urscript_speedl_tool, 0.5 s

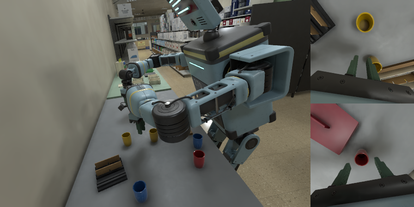R -224 442 987, 0 100 -1, -59 0 -81, 68. L -116 441 635, -1 100 0, 38 0 93, 24. Base. Camera 546, -4 43 90, 99 10 0

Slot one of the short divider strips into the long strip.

speedl(in_tool([0.000, 0.000, 0.000, 0.00, 0.00, 0.00]), a=5) # right
rq_move(98) # right
speedl(in_tool([0.075, -0.137, 0.001, 0.00, -0.01, -0.70]), a=5) # left
rq_move(199) # left
set_base([0.000, 0.000, 0.000])
